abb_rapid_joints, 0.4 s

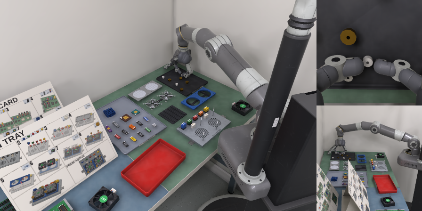R joints -11 69 -16 40 -8 84 -51, 822 79 14, 2 1 -100, 89 45 2, 13, tips 0 -20 158, 30 122 160, 0 17 160, -30 123 158. Torso joints 736. Base. Camera -482 576 885, 75 -19 -63, -27 -96 -3
MoveAbsJ [-11.4,69.1,-16.2,40.2,-8.0,84.2,-50.7], vmax, fine, tool0;
g_MoveTo 12.8;
Set_thumb [0.0,-19.5,158.0];
Set_index [30.3,121.7,159.7];
Set_middle [0.0,16.5,160.2];
Set_ring [-30.3,123.5,158.0];
Set_torso [736.0];
Set_base [0.0,0.0,0.0];

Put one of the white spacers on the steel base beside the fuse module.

MoveAbsJ [-11.4,69.3,-16.1,40.1,-8.0,84.0,-50.6], vmax, fine, tool0;
g_MoveTo 5.4;
Set_thumb [0.0,-18.1,158.1];
Set_index [30.3,125.1,156.5];
Set_middle [0.0,13.0,160.2];
Set_ring [-30.3,125.2,157.3];
